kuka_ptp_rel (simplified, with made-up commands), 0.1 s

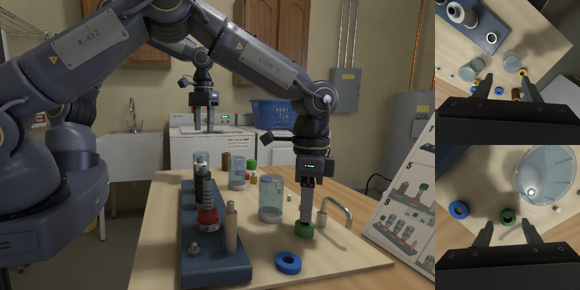R joints -10 58 -31 63 8 60 26, 613 -269 67, 0 0 -100, 60 80 0, 57. L joints -32 32 -20 90 -9 64 45, 482 118 205, 0 -1 -100, -45 89 -1, 58. Torso joints 571. Base. Camera 315 -646 280, 27 95 -17, 96 -27 0

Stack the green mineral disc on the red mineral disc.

L: PTP_REL {A1 1.97, A2 0.73, A3 -1.34, A4 0.43, A5 0.53, A6 -1.89, A7 1.21}
